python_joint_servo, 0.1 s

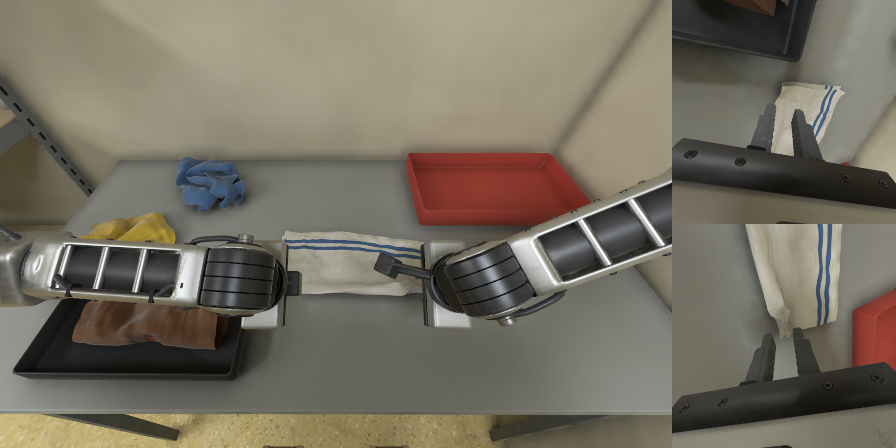R joints 95 39 -128 136 -142 72 24, 356 -146 60, 46 -1 -89, 89 -3 46, 23. L joints 61 36 -92 131 33 -94 3, 357 92 60, 46 0 -89, 89 -1 46, 21. Torso joints 417. Base. Head 0 49. Camera 118 0 487, 66 0 -75, 0 -100 0
right.servo_j([1.663, 0.682, -2.232, 2.374, -2.473, 1.258, 0.412])
right.gripper.move(0.023)
left.servo_j([1.062, 0.629, -1.598, 2.294, 0.569, -1.635, 0.059])
left.gripper.move(0.021)
torso.move(0.417)
base.move(0.000, 0.000, 0.000)
head.move(-0.001, 0.850)

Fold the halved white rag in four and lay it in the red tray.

right.servo_j([1.728, 0.718, -2.188, 2.338, -2.257, 1.193, 0.315])
left.servo_j([1.102, 0.640, -1.526, 2.268, 0.756, -1.638, -0.009])
head.move(-0.001, 0.853)
